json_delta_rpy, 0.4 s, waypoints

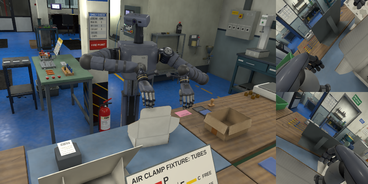R 589 -51 309, 25 2 -97, 96 9 25, 38, tips 15 20 125, 21 73 126, 4 73 125, -12 74 122, -28 75 109. L 533 186 262, 7 -1 -100, -99 9 -7, 46, tips 15 -17 125, 21 -77 125, 3 -78 125, -12 -78 121, -28 -80 109. Base. Camera 1582 -393 851, -88 24 -41, 23 97 6

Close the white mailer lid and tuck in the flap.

{"right": {"position": {"x": -1.3, "y": -1.1, "z": -19.8}, "rotation": {"roll": -0.2, "pitch": -0.4, "yaw": 0.0}, "grip": 0.26, "thumb": {"thumb_x": 0.4, "thumb_y": 8.9, "thumb_z": -0.8}, "index": {"index_x": 0.5, "index_y": -6.3, "index_z": -0.3}, "middle": {"middle_x": 0.0, "middle_y": -4.7, "middle_z": -0.3}, "ring": {"ring_x": 0.0, "ring_y": -6.8, "ring_z": 0.0}, "little": {"little_x": 0.4, "little_y": -7.3, "little_z": 0.0}}, "left": {"position": {"x": -0.1, "y": -0.3, "z": 0.1}, "grip": 0.48, "thumb": {"thumb_x": 0.1, "thumb_y": 0.3, "thumb_z": 0.0}, "index": {"index_x": 0.0, "index_y": 0.3, "index_z": 0.1}, "middle": {"middle_x": 0.0, "middle_y": -0.2, "middle_z": 0.0}, "ring": {"ring_x": 0.0, "ring_y": 0.2, "ring_z": 0.0}, "little": {"little_x": 0.1, "little_y": 0.2, "little_z": -0.1}}, "base": {"forward": -0.1, "left": 0.0, "turn_left": 0.0}}
